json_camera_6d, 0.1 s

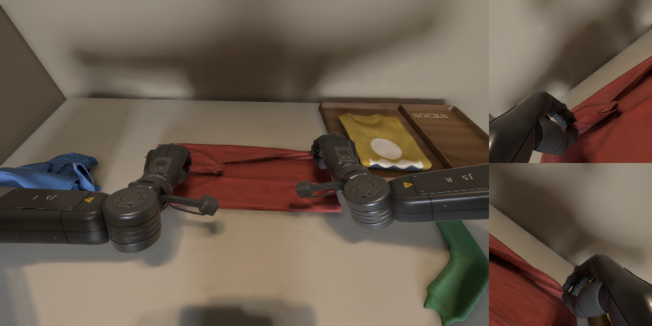R 191 -21 554, -2 9 100, 1 -100 9, 0, tips 16 42 123, 21 57 126, 4 56 125, -13 51 122, -27 53 109. L -145 14 509, -2 19 98, -1 98 -19, 0, tips 16 -43 122, 21 -58 126, 4 -56 125, -12 -51 122, -28 -53 110. Base. Head 0 36. Camera 1210, 2 -65 -76
{"right": {"position": [0.191, -0.021, 0.554], "rotation": [-1.000, -0.014, -0.018, 0.012, -0.995, 0.094], "gripper": 0.000, "thumb": [0.016, 0.042, 0.123], "index": [0.021, 0.057, 0.126], "middle": [0.004, 0.056, 0.125], "ring": [-0.013, 0.051, 0.122], "little": [-0.027, 0.053, 0.109]}, "left": {"position": [-0.145, 0.014, 0.509], "rotation": [1.000, 0.013, 0.019, -0.009, 0.981, -0.192], "gripper": 0.000, "thumb": [0.016, -0.043, 0.122], "index": [0.021, -0.058, 0.126], "middle": [0.004, -0.056, 0.125], "ring": [-0.012, -0.051, 0.122], "little": [-0.028, -0.053, 0.110]}, "base": [0.000, 0.000, 0.000], "head": [-0.002, 0.621]}

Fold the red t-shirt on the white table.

{"right": {"position": [0.192, -0.018, 0.555], "rotation": [-1.000, -0.012, -0.016, 0.011, -0.996, 0.087], "gripper": 0.000, "thumb": [0.017, 0.055, 0.118], "index": [0.020, 0.047, 0.122], "middle": [0.004, 0.052, 0.123], "ring": [-0.013, 0.052, 0.122], "little": [-0.027, 0.053, 0.109]}, "left": {"position": [-0.145, 0.016, 0.511], "rotation": [1.000, 0.013, 0.019, -0.009, 0.982, -0.190], "gripper": 0.000, "thumb": [0.017, -0.054, 0.118], "index": [0.020, -0.048, 0.122], "middle": [0.005, -0.052, 0.124], "ring": [-0.012, -0.051, 0.122], "little": [-0.028, -0.053, 0.110]}, "base": [0.000, 0.000, 0.000], "head": [-0.003, 0.621]}
